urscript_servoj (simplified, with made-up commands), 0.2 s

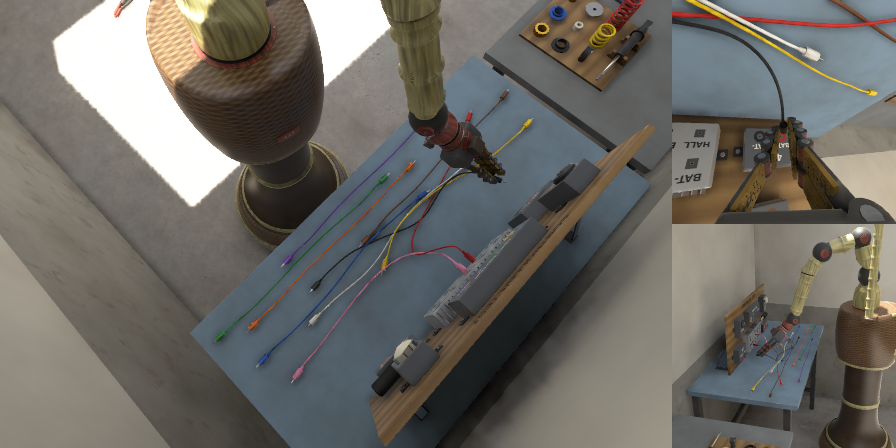R joints -34 18 81 65 -11 -30 13, 552 377 111, 54 47 -70, -57 82 11, 12. Torso joints 422. Base. Camera 679 -134 1046, -25 12 -96, 55 83 -4
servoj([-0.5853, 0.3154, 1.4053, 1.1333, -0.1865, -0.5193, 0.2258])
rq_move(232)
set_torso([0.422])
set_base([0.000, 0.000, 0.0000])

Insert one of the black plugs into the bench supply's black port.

servoj([-0.6594, 0.3412, 1.3915, 1.1007, 0.2736, -0.4963, -0.0343])
rq_move(254)
set_base([0.000, 0.000, -0.0002])
